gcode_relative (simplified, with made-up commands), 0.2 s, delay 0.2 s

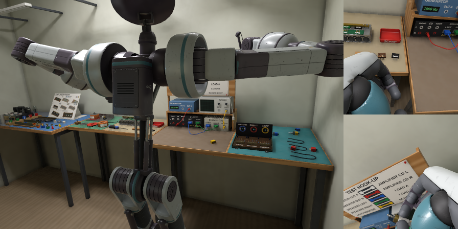R 637 -189 1337, 4 88 -47, 96 -16 -22, 0, tips 25 44 133, 27 69 135, 9 56 78. L 408 409 1043, -17 -58 -80, -93 -17 32, 9, tips 24 -37 133, 26 -79 135, 9 -54 93. Base. Camera -735 -451 1383, 88 41 -24, 41 -91 -6

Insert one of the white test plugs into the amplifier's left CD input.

T1 G91 G1 X-18.5 Y42.3 Z-21.4 A-1.1 B1.2 C-2.9 S0.0
T1 M100 (thumb) -0.5 -3.1 1.0
T1 M100 (index) -0.6 3.1 2.1
T2 G91 G1 X0.0 Y0.0 Z0.0 A0.0 B0.0 C0.0 S8.9
